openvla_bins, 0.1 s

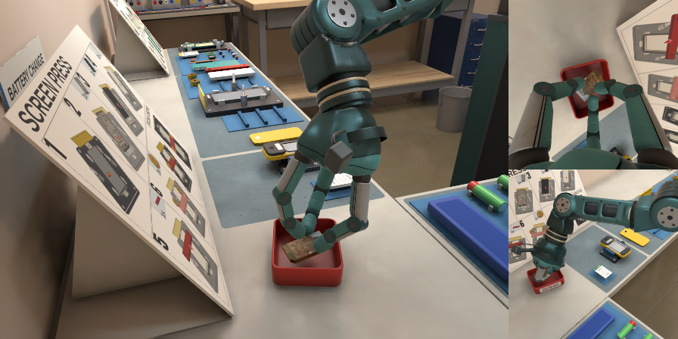R 65 76 490, -29 91 30, -69 -42 60, 20, tips 0 -23 152, 9 5 147, -19 11 152. Camera 364, -5 -87 -49

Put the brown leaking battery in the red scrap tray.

128 130 129 128 128 128 9 128 128 128 128 128 128 128 128 128
